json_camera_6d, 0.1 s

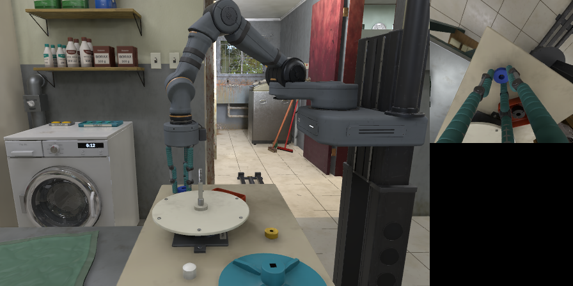R -95 135 901, 1 97 23, 27 -22 94, 35. Camera 350, -1 -98 -22
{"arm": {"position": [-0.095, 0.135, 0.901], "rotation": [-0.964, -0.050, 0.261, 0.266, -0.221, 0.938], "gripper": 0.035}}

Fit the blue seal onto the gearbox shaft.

{"arm": {"position": [-0.096, 0.115, 0.896], "rotation": [-0.964, -0.050, 0.261, 0.265, -0.221, 0.938], "gripper": 0.032}}
